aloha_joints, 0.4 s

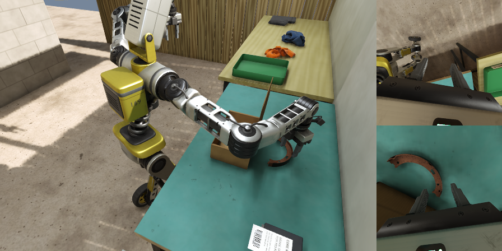R joints 122 96 -121 91 -93 91 13, 330 -562 94, 0 0 -100, -31 -95 0, 56. L joints 128 56 -100 97 114 -109 -55, 404 284 318, 0 0 -100, 99 -15 0, 56. Torso joints 422. Base. Camera -374 -758 745, 49 58 -65, 75 -66 -1
[2.241, 0.975, -1.745, 1.700, 1.997, -1.899, -0.957, 0.51, 2.137, 1.674, -2.118, 1.584, -1.626, 1.587, 0.236, 0.51, 0.422, 0.000, 0.000, 0.000]

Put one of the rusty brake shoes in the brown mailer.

[2.241, 0.975, -1.746, 1.700, 1.997, -1.899, -0.957, 0.51, 2.046, 1.657, -2.191, 1.580, -1.612, 1.422, 0.240, 0.51, 0.422, 0.000, 0.000, 0.000]
